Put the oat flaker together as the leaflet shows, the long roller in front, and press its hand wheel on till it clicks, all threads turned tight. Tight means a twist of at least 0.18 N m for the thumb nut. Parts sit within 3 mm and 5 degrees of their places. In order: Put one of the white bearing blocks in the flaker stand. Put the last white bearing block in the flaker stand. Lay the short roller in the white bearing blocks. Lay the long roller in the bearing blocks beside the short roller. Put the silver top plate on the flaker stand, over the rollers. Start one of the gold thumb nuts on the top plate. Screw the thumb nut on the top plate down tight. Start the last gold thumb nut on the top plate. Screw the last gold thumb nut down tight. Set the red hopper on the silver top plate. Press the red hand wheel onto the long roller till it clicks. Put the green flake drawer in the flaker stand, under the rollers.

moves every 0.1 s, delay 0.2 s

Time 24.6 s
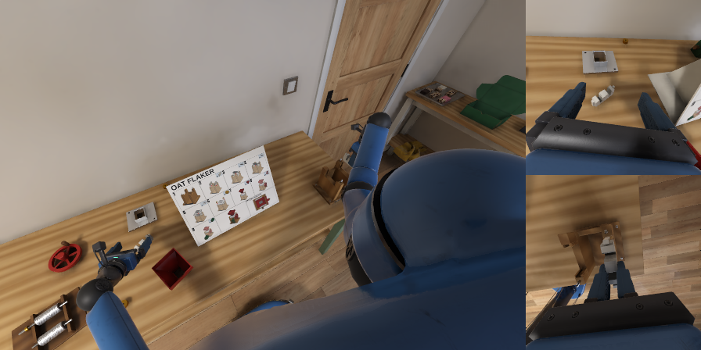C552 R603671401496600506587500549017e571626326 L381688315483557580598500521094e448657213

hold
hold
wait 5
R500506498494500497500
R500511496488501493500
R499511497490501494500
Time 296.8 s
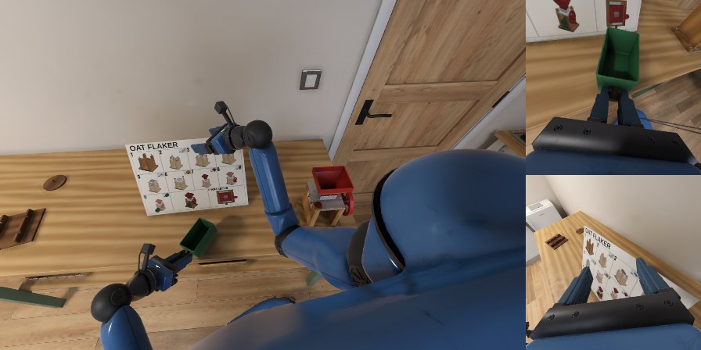C552 R452612372422545543548500588078e521646302 L438675300539566565590488458020e457655197

B477466500
B475464500
B474462500
L500499499 B473460500
B472458500
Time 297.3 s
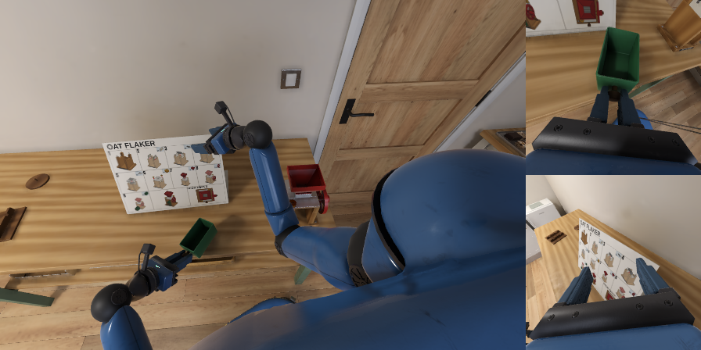C552 R452612372422545543548500588078e520646302 L438675300539566565590488458020e456655197

B471457500
B471456499
B470455499
B469454500
B469454500
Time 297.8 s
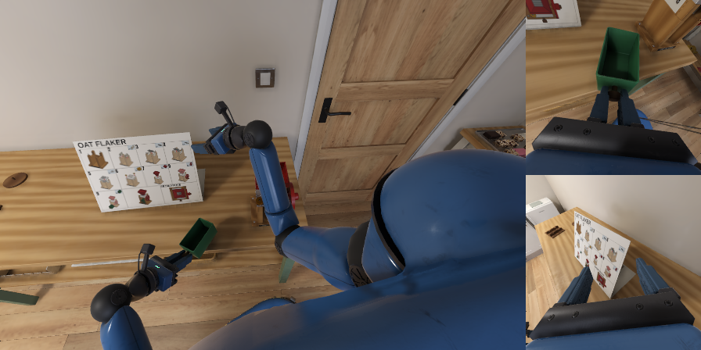C552 R452612372422545543548500588078e519646302 L438675300539566565590488458020e455655197

B469454500
B470454500
B470455500
B470456499
B471457499
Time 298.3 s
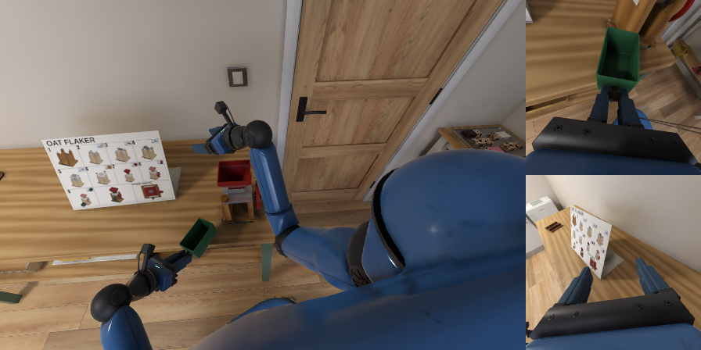C552 R452612372422545543548500588078e519646302 L438675300539566565590488458020e455655198

B472458500
B473460500
B474461500
B475463500
B477466500
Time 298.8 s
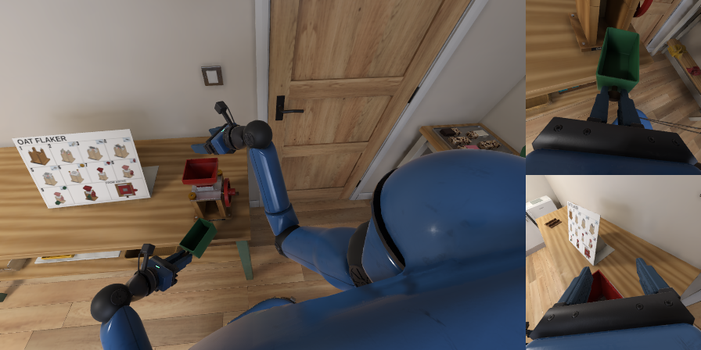C552 R451612372422545543548500588078e519646302 L438675300539566565590488458020e455655198

B479468500
B480470500
B482473500
B484477499
B486480500
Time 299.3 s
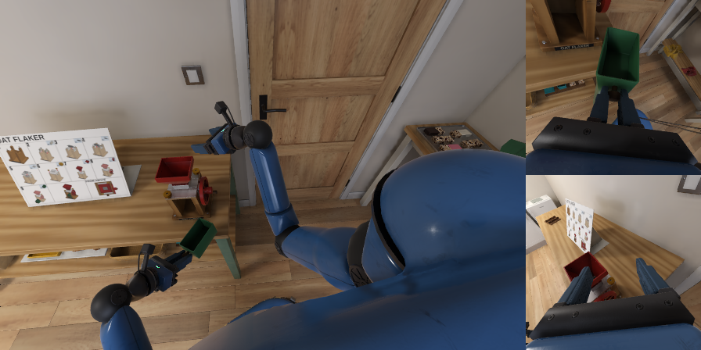C552 R451612372422545543548500588078e520646302 L438675300539566565590488458020e456655197

B488483500
L499500500501500500500 B491486500
B493489500
B495492500
hold
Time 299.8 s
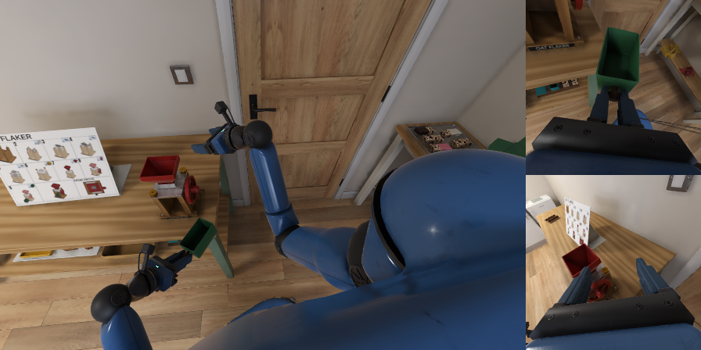C552 R451612372422545543548500588078e521646302 L438675300539565565590489458020e457655197

hold
hold
hold
hold
hold
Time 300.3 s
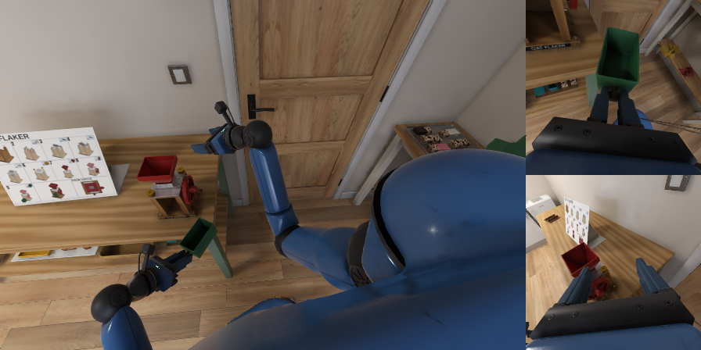C552 R452612372422545543548500588078e522646302 L438675300539565565590489458020e459655197

hold
hold
hold
hold
L493500502500495500500
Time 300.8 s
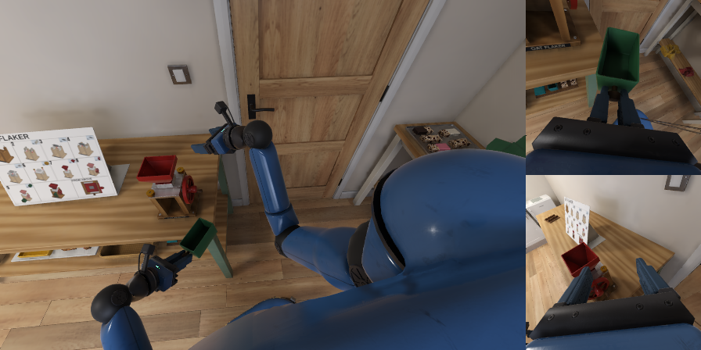C552 R452612372422545543548500588078e522646302 L438675300539565565590489458020e458655197

L486501504500489500500
L477503506501482501500
L470504508501475503500
L466504508501474505500
L467504509501476507500
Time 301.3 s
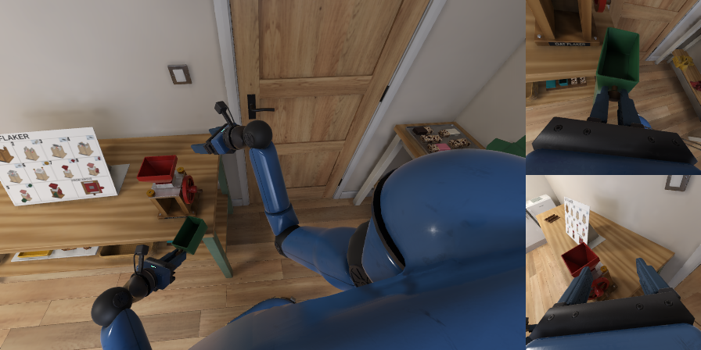C552 R452612372422545543548500588078e522646302 L428676302519566573598490483020e460654194

L473505511501483507500
L481506513501491505500
L489507513500496502500
L497506511
L500503506
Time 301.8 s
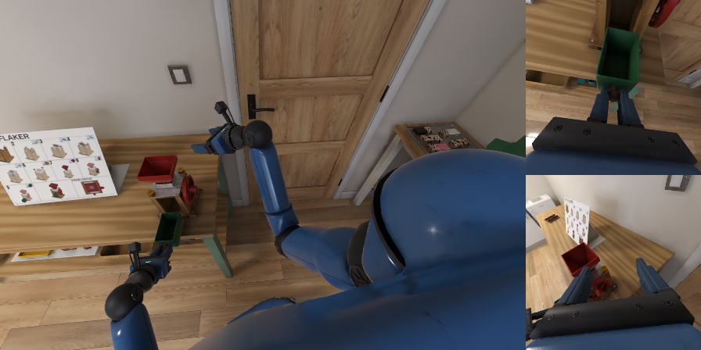C552 R452612372422545543548500588078e522646302 L416679308494565575600499509020e458654194

hold
hold
hold
hold
hold
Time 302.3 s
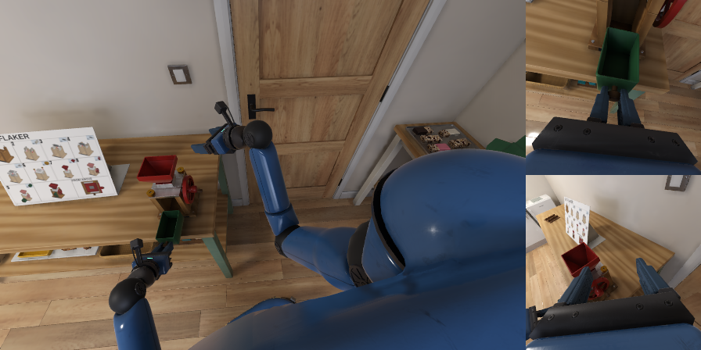C552 R452612372422545543548500588078e522646302 L415681310493566575600499510020e457655197

hold
L499499505500499501500
L499499511
L499499511
L499500509
L500500508
L500499506
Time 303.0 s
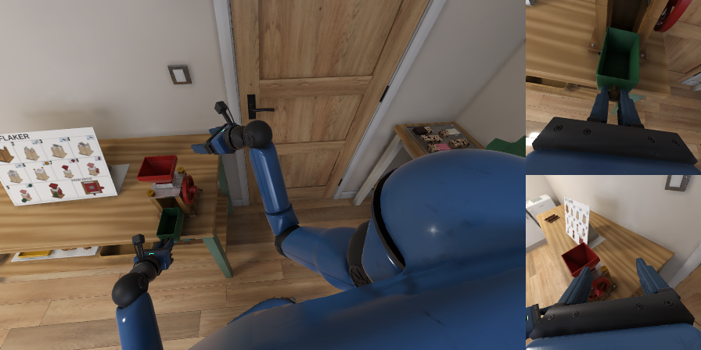C552 R452612372422545543548500588078e522646302 L415681314492566575599500510020e455656199

hold
hold
L500500500
hold
L500499501
L499499508
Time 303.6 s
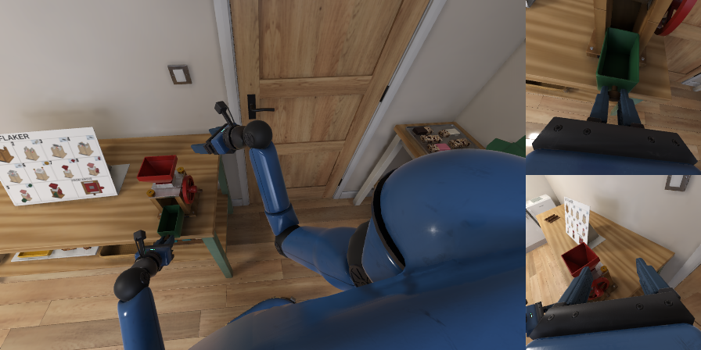C552 R452612372422545543548500588078e522646302 L415681316492566575599500510020e454656201

L499500516
L498500523
L497500527
L497500529
L498499529
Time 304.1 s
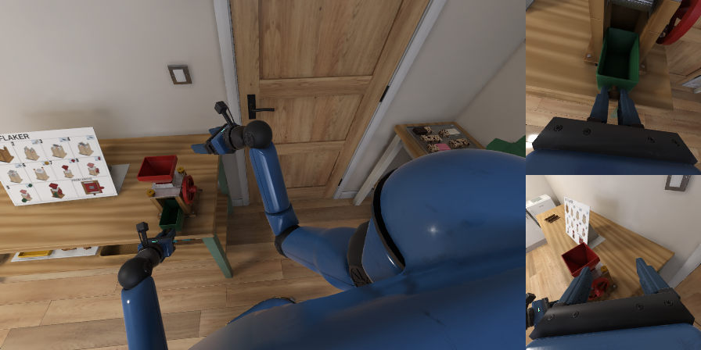C552 R452612372422545543548500588078e522646302 L414681324492566575599500510020e451657207

L498499528
L498499525
L499499518
L499499512
L499500507
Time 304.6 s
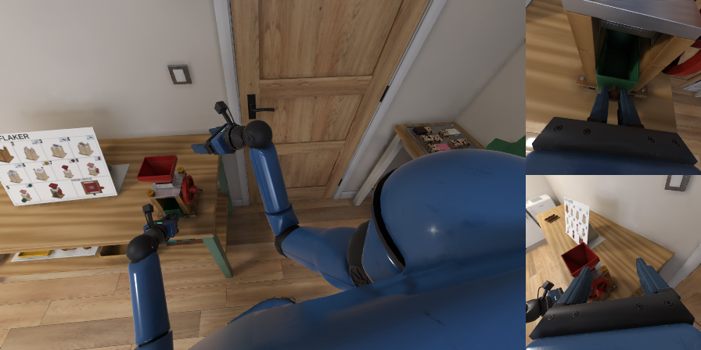C552 R452612372422545543548500588078e522646302 L413681339492566575599500510020e445656221

L500499505
L500499504
hold
hold
L500499504501500500514
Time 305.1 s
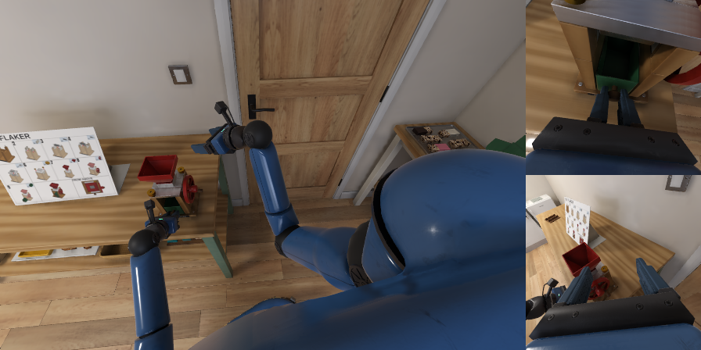C552 R452611372422545543548500588078e522646303 L412681342492566575599500510020e444656225

hold
hold
hold
hold
hold
L500499501
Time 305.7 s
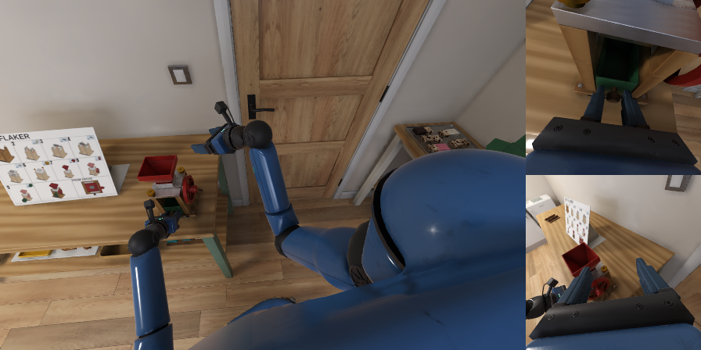C552 R452611372422545543548500588078e522646302 L412681342493566575600500510034e444656225

L500494496
L501488489
L502480480
L503474472
L505471466
